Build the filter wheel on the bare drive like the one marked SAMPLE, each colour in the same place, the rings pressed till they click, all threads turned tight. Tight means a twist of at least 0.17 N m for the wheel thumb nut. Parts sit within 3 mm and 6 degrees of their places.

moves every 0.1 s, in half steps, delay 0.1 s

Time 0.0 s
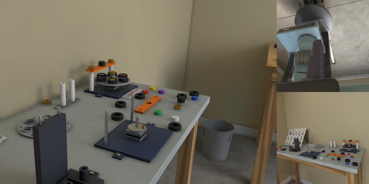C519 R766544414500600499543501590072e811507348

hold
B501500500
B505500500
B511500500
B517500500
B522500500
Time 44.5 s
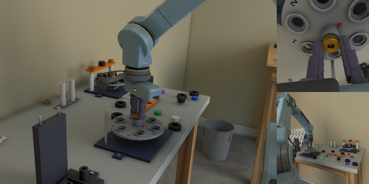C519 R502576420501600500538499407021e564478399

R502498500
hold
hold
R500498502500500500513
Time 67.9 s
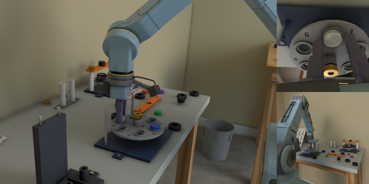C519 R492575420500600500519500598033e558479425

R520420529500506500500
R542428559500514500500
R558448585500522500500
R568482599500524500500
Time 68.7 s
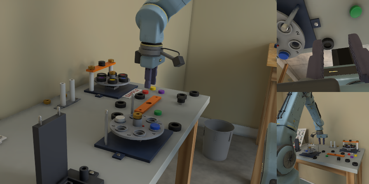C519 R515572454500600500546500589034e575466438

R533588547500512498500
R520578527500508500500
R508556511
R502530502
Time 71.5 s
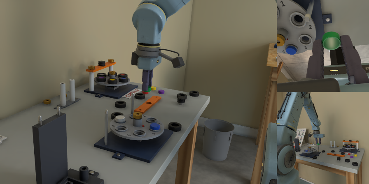C519 R504563432500600500528500596023e573467431

R468534441500484500500
R487570478
R497572495
R500552500
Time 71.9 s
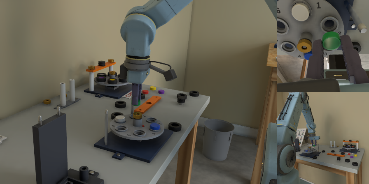C519 R501576427500600500523500597023e565472428

R502526500500500500500
hold
R500500500
hold
hold
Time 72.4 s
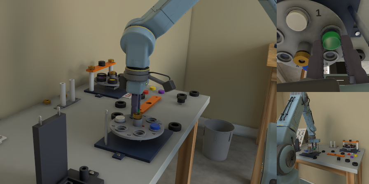C519 R502578427500600500523500597023e563474428

R500506502
R500510502
R500516500
R500516500
R500510500
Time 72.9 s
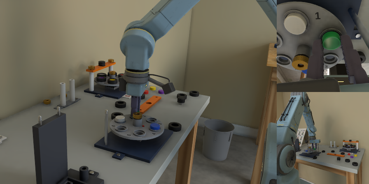C519 R501581427500600500523500597024e562475428

hold
hold
R500506500500500500510
R500504498500500500506
hold
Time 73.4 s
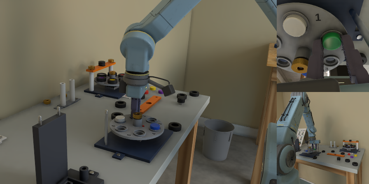C519 R501581427500600500523500597032e562475428

R500496498
R500480498
R500462502500500500504
R504440517500502500500
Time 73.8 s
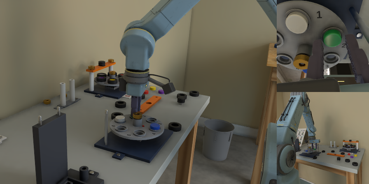C519 R502577427500600500523500597030e564473428

R509428536500508500500
R521436566498516500500
R529460593498522500500
R532480612500524500500
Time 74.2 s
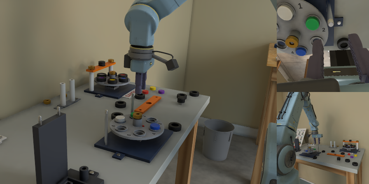C519 R505564441500600500534500594034e572467433

R534496612500526500500
R534508612500526498500
R534518614500526498500
R532524612500526500500
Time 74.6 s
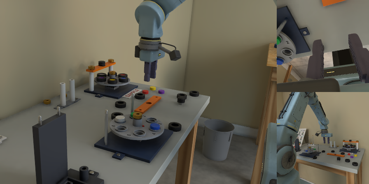C519 R512565466500600500552500585034e575467443

R532526610502524500500
R534532610502524500500
R531536606500524500500
R533540606500526500500
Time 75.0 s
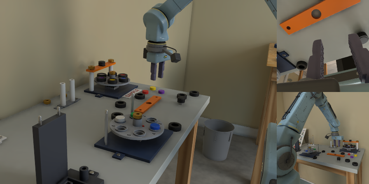C519 R519572490500600500567500574034e573472455

R531544604500524500500
R529546593500520500500
R526550585500518500500
R518544559502514500500
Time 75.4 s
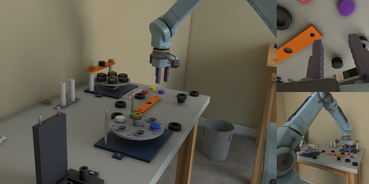C519 R525582511500600499578500562034e570480468

R511536536502510500500
R504522515
hold
hold
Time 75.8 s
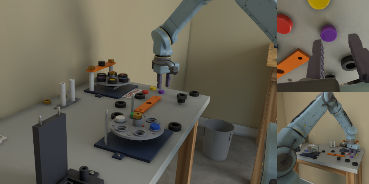C519 R526587516500600500581500559034e569483471

hold
R496508499
R492516497
R494518497
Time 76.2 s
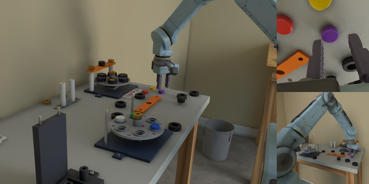C519 R525589515500600500581500559034e568484471

R498514498
R500510500
R500508500500500500487
hold
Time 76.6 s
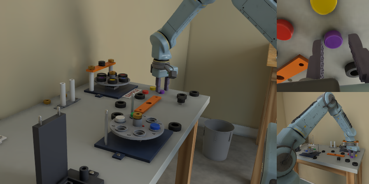C519 R525592515500600500581500559026e567486472

R502500502
hold
hold
R500500500500500500495
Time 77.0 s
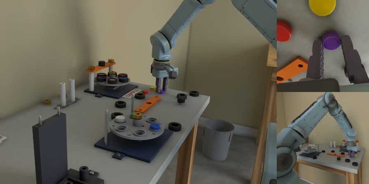C519 R525591515500600500581500559024e567486472

hold
R500498500
R500482500
R499464496
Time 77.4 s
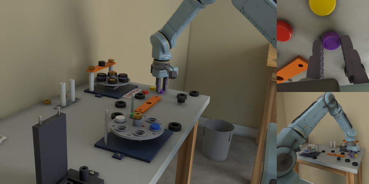C519 R525589515500600500581500559023e568485472

R494442475500494500500
R483430449500488500500
R473432419500482500500
R466442400498478500500
